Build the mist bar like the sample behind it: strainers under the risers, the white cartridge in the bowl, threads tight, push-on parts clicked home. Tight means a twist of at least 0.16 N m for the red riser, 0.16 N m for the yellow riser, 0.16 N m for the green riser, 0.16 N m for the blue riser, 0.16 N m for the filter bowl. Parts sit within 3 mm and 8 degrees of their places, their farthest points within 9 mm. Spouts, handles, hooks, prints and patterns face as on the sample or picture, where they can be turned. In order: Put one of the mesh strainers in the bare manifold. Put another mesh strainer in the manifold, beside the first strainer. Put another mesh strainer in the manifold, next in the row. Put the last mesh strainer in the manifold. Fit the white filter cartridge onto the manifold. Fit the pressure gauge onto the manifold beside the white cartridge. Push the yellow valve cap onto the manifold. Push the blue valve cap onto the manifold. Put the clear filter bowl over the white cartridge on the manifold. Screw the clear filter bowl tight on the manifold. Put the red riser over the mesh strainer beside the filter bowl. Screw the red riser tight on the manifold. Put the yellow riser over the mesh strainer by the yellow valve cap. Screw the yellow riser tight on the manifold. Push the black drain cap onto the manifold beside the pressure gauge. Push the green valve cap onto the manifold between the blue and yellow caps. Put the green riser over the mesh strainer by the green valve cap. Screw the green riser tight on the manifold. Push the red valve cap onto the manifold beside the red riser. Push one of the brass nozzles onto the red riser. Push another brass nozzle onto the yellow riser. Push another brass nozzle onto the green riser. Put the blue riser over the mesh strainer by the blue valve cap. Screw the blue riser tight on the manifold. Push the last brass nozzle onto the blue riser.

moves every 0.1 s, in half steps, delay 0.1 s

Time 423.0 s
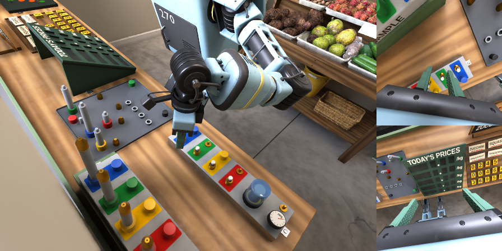C547 R408551461499600499432500573110e391532528 L505612344499600499503501600036e576580366

L407508554502496501500e428494483
L408508552500496500500e427492485
L406506551e421494488
L406508551502496501500e418492494
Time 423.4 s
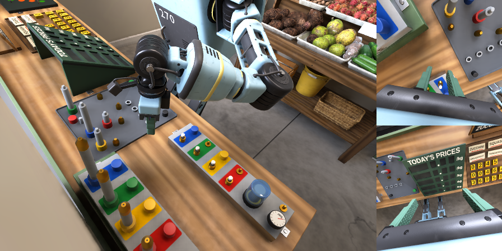C547 R408552461500600500432500573110e390532528 L485614355500600500500500600036e560578363

L408508552e415494499
L408510552500496500500e412502504
L407514554500496500500e409510512
L408514552499496502500
